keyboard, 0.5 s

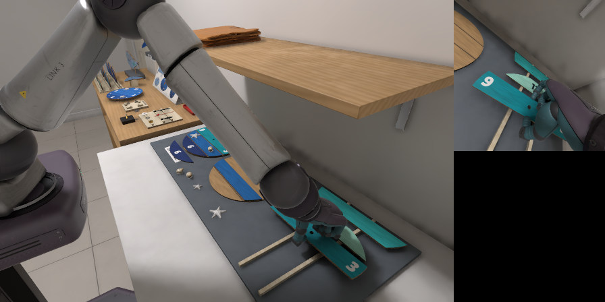R 169 465 392, 0 100 0, 86 0 50, 25, tips 16 20 107, 17 74 107, 6 44 65, -10 41 59, -21 41 53. Base. Camera 492, -2 52 86, 100 4 0

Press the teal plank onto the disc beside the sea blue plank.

> a46 r18 w92 e1 x15
